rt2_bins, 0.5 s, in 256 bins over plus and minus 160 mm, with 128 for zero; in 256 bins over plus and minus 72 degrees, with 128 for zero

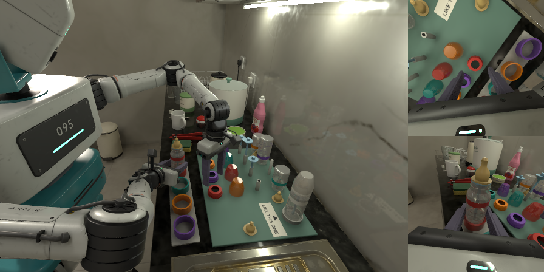R 323 293 57, 20 91 -37, 97 -22 -1, 54. L 475 207 83, 0 -1 -100, -56 -83 1, 70. Base. Camera 498 -359 589, -9 86 -51, 99 12 3

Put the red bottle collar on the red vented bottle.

0 128 128 128 128 128 128 168 135 124 110 129 129 141 115 128 128 128
